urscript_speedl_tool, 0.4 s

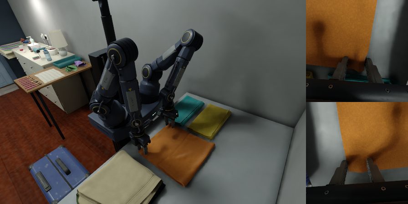R -115 734 586, 4 100 -4, 74 -6 -67, 41. L 52 736 775, 5 100 -5, -74 7 67, 37. Base. Camera 1600, -4 58 81, 100 8 0

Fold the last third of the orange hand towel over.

speedl(in_tool([-0.001, 0.001, -0.001, 0.00, 0.00, 0.00]), a=5) # right
rq_move(190) # right
speedl(in_tool([0.000, -0.001, 0.001, -0.01, 0.01, 0.00]), a=5) # left
rq_move(186) # left
set_base([0.000, 0.000, 0.000])
